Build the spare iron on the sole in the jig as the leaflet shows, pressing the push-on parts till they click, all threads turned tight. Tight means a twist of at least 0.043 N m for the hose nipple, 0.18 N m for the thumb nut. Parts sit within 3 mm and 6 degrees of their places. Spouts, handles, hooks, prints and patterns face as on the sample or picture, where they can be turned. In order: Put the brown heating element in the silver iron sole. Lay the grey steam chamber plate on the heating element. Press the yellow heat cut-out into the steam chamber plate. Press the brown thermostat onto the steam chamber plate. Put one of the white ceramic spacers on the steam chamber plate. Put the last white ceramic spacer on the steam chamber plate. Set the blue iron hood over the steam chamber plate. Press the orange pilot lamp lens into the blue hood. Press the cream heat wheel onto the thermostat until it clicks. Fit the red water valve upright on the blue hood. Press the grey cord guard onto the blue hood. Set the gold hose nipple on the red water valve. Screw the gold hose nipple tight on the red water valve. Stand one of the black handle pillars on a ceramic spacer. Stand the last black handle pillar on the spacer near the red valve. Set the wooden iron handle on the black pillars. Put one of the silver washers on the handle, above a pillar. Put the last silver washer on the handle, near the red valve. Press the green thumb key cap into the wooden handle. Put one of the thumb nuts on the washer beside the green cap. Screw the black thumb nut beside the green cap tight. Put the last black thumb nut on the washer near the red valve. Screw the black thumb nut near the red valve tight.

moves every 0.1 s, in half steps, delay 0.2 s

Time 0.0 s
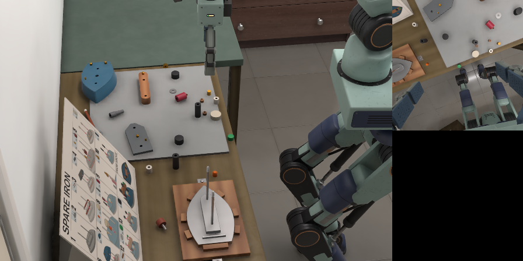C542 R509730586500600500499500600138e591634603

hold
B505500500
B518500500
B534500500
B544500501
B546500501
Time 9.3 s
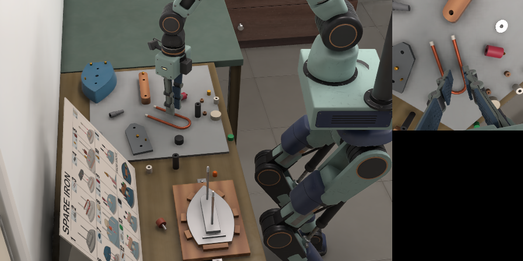C542 R483784604499600497549503587036e540647604

R491494495504500500500
hold
hold
hold
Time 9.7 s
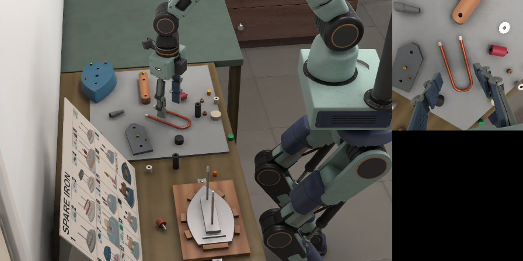C542 R481782603500600500549500587067e540648601

R500512500
R500524500
R500534500
R500538500
R500532500
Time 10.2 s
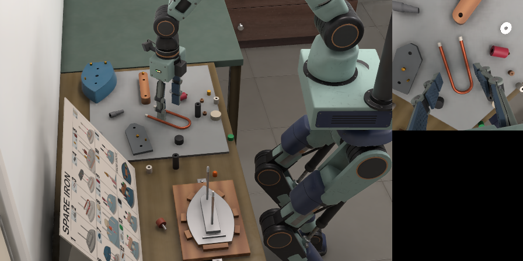C542 R481786603500600500549500587067e537650601

R500518500
R500506500
hold
hold
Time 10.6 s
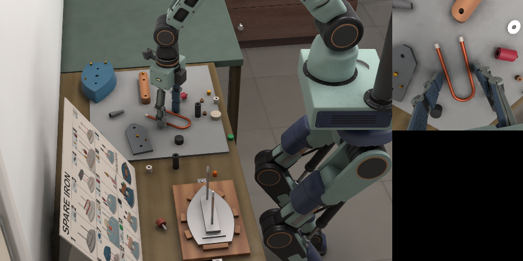C542 R481791603500600500549500587067e535652601

R500500500500500500473
hold
hold
hold
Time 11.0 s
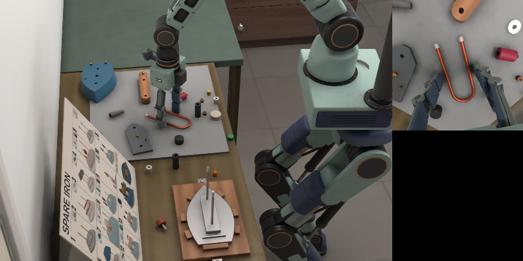C542 R481792603500600500549500587056e535652601

hold
hold
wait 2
R500492500
R500482498
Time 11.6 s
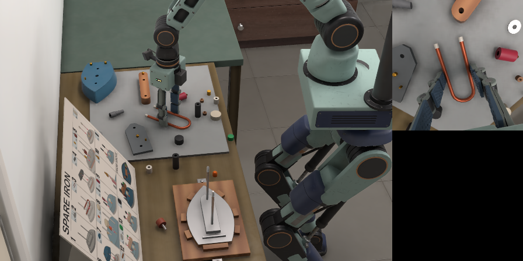C542 R481792603500600500549500587052e535652601

R503470492500494500500
R506462483500488500500
R511462467500478500500
R514468454500470498500
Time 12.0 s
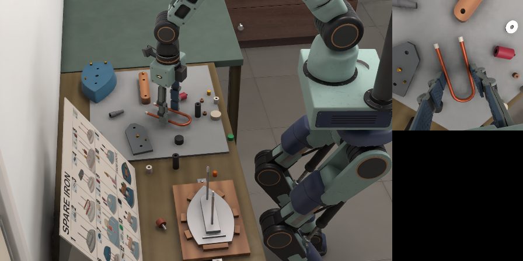C542 R481786601499600500545500589052e539649601

R515472448500466498500
R517472446500462500500
R517474444500462500500
R517474442500462500500
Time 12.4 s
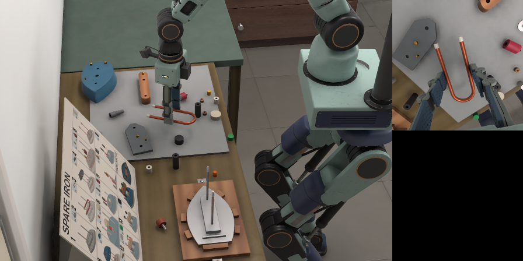C542 R485779590500600500522500598052e544645598

R517474444500464500500
R517474446500464500500
R517472444500462498500
R515472444500462498500
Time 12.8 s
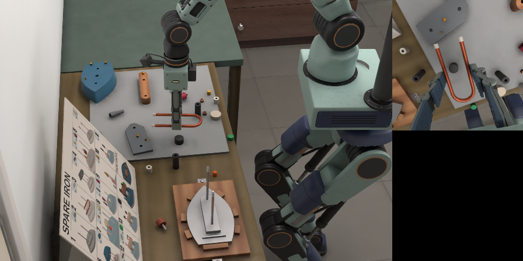C542 R488774578499600501494499600052e549643596

R517474444500464500500
R517474444500464500500
R517474444500462500500
R515474444498462500500
